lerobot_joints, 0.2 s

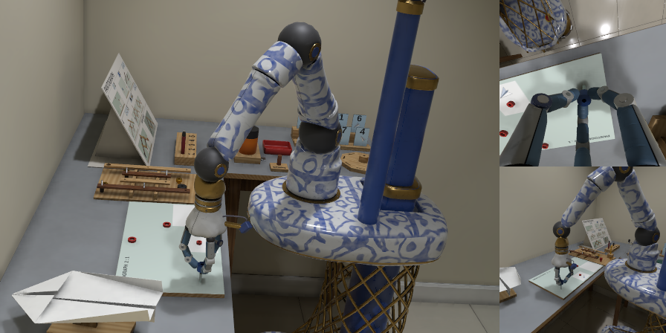R joints -59 32 -16 115 15 35 -13, 354 296 59, 0 0 -100, 70 72 0, 16, tips 0 -14 146, 15 9 146, -14 8 146. Torso joints 531. Base. Camera 420 1538 862, -11 -91 -40, -99 7 10
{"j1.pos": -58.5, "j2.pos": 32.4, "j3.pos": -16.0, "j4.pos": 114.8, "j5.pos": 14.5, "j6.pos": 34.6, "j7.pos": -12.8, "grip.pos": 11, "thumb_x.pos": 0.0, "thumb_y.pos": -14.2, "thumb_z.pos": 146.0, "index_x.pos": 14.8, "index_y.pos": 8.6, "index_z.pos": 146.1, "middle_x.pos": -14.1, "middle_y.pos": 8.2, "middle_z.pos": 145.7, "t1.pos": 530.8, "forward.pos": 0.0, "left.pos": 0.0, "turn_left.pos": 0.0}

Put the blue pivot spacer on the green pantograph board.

{"j1.pos": -58.1, "j2.pos": 33.6, "j3.pos": -15.4, "j4.pos": 114.9, "j5.pos": 15.0, "j6.pos": 33.3, "j7.pos": -13.2, "grip.pos": 1, "thumb_x.pos": 0.0, "thumb_y.pos": -6.4, "thumb_z.pos": 142.0, "index_x.pos": 3.7, "index_y.pos": 1.9, "index_z.pos": 140.2, "middle_x.pos": -4.4, "middle_y.pos": 4.0, "middle_z.pos": 140.8, "t1.pos": 530.8, "forward.pos": 0.1, "left.pos": -0.1, "turn_left.pos": 0.0}
